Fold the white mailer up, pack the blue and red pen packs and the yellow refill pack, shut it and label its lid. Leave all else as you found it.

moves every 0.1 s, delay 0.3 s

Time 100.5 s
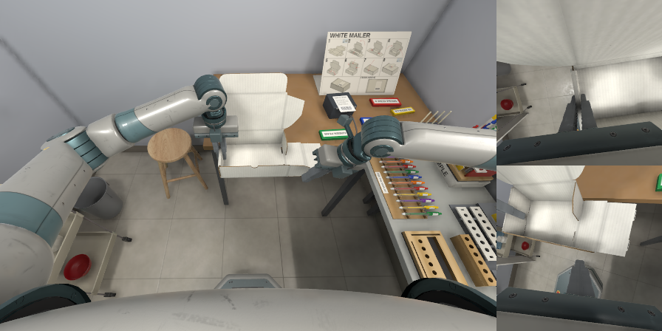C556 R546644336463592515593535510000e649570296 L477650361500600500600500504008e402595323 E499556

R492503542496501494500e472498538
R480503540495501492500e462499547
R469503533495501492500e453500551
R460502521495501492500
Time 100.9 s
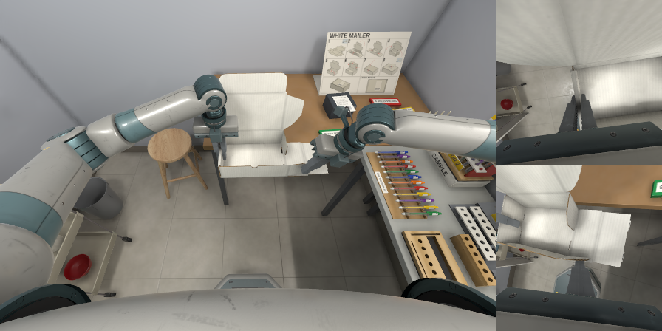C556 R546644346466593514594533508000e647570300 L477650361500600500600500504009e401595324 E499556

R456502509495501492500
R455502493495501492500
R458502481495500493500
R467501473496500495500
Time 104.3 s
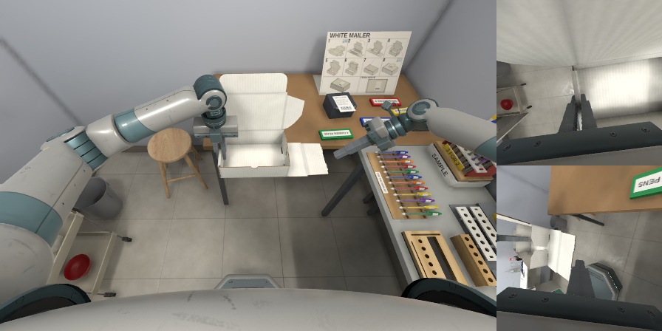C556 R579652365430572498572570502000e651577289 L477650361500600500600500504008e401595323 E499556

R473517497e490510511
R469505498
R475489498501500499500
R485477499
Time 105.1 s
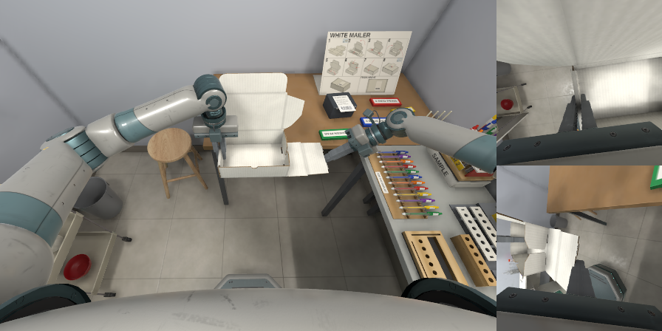C556 R568658364430572498572570502000e648581292 L477650361500600500600500504008e402595323 E499556

R482459498500500497500e500481509
R475457498500500496500
R469459498500500495500
R464462498500500495500
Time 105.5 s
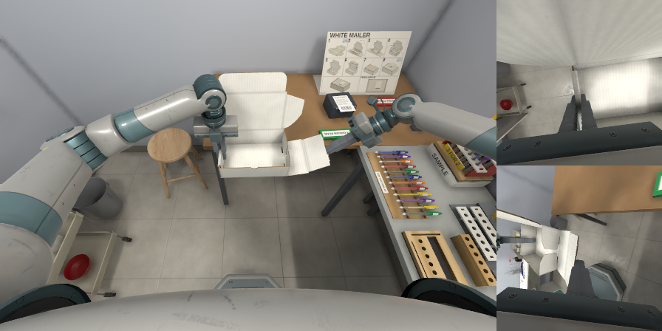C556 R565645364433574498574567502000e650575292 L477650361501600500600499504008e401595323 E499556

R459468498500500494500
R455473498500500494500
R451480498500499495500
R451487498500500496500e475493533
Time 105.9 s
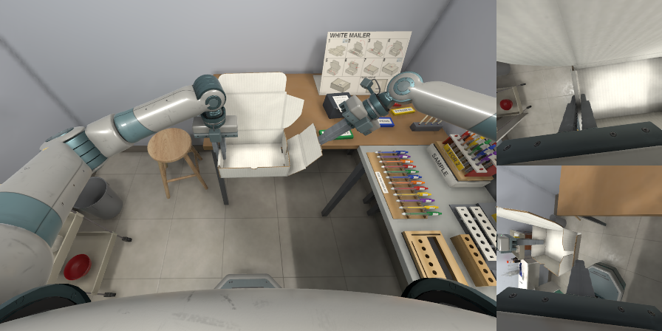C556 R555632363437578498578563502000e649569297 L477650361501600500600499503008e401595323 E499556

R462497498500500497500e479496526
R475507498501500497514e484500518
R485518498500500496500e486508513
R487525498500500495540e484510514
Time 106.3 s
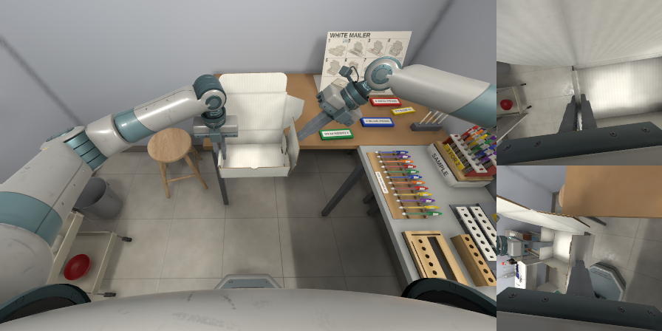C556 R537625363443582498582557502000e640565309 L477650361501600500600499503008e402595323 E499556

R485528498500500492532
R482527499501500488517
R485525499501500484500
R490522498501499481497
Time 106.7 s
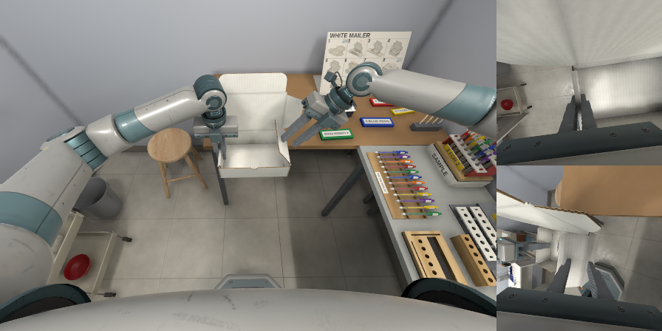C556 R533632363447585498585553502046e637567312 L477650361500600500600500503008e401595323 E499556

R496519498500499480500
R500516499500500479497
R502516499501500479500
R503516499501500479495
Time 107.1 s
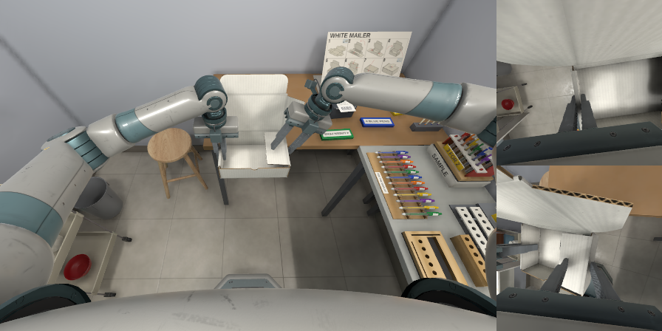C556 R528641362463593499593537503054e628567320 L477650361500600500600500503008e402595323 E499556

R504519498501500480500
R505519499500500482500e465497520
R505515499500500487500
hold
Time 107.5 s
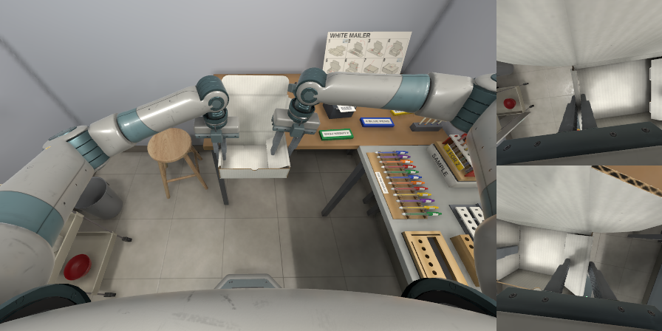C556 R529646362487599499599513503046e616565329 L477651361498600500600502503009e403595323 E499556

hold
R502500498501500499489
hold
R500500499500500500497
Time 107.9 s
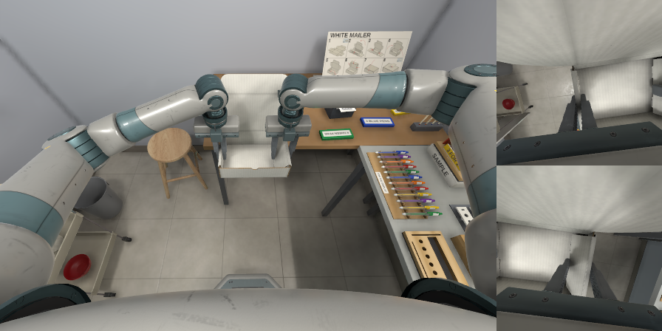C556 R530650362501600499600499503046e608563334 L477650361499600500600501503009e403595323 E499556

hold
hold
R501499499
R504498498500500500490
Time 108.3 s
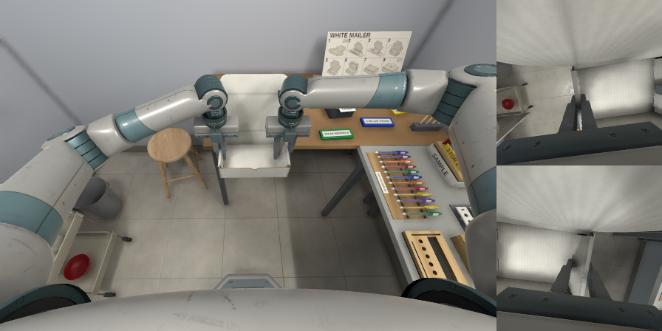C556 R531651363501600500600499503033e608563334 L477650361499600500600501504009e402595323 E499556

R505497498
R504496499500500500490
R505497499500500500490
R505497499
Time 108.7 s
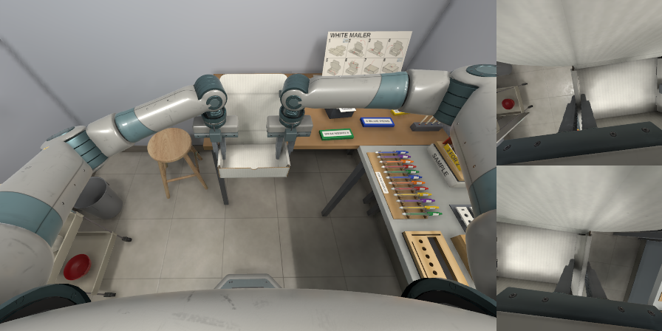C556 R531650362500600500600500503024e608563333 L477650361500600500600500503008e402595323 E499556

R504498499500500499495
hold
hold
R500499499500500499493
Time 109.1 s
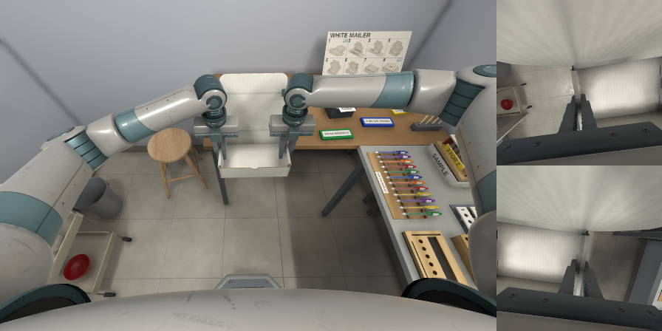C556 R533649362500600500600500503013e611563332 L477650361501600500600499503008e402595323 E499556

R500499499500500499494
hold
hold
hold
